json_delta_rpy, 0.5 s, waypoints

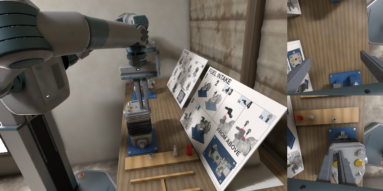R 587 -107 192, 1 1 -100, -100 -4 -1, 12. L 547 198 223, 0 -1 -100, -97 -25 0, 126. Base. Camera 730 -701 493, -21 89 -39, 98 18 -13

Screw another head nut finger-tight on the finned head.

{"right": {"position": {"x": -2.8, "y": 0.4, "z": -0.9}, "rotation": {"roll": -0.3, "pitch": 0.5, "yaw": -18.3}, "grip": 0.00}, "left": {"position": {"x": -0.2, "y": -0.4, "z": 0.0}}, "base": {"forward": -0.1, "left": 0.0, "turn_left": 0.0}}
